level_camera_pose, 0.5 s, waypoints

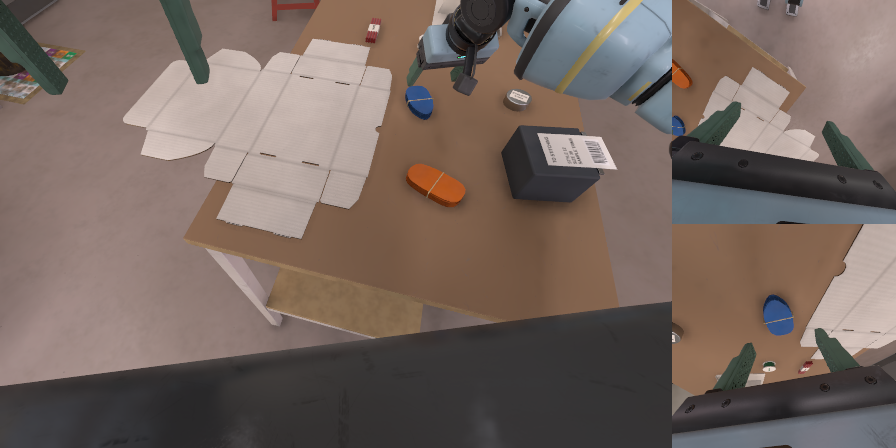R 191 371 546, -8 88 47, -99 0 -17, 80. L -177 155 237, 0 100 0, -99 0 -12, 110. Base. Head -7 60. Camera 474, 0 87 50, 100 0 0
R548593387492588547401500483080 L456539309500600500401500488110 B500500500 E500500

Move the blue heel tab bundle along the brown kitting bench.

R549613396492588547401500484080
